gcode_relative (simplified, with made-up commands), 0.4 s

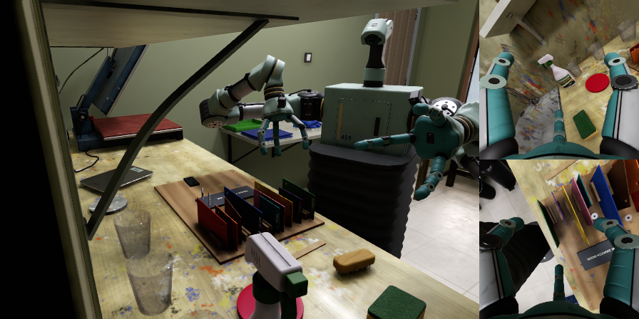R 375 -133 189, 24 35 -91, 26 -92 -29, 117, tips 0 -67 147, 57 33 147, -58 33 147. L 541 199 287, 91 -40 -8, -41 -90 -16, 142, tips 0 82 147, 71 -41 147, -71 -41 147. Base. Camera 1116 298 445, -74 -59 -32, -62 78 -1

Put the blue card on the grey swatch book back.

T1 G91 G1 X15.3 Y-4.1 Z-5.7 A3.4 B8.2 C-7.0 S89.2
T1 M100 (thumb) 0.0 8.5 0.3
T1 M100 (index) -11.7 -7.2 0.2
T1 M100 (middle) 12.1 -7.2 0.2
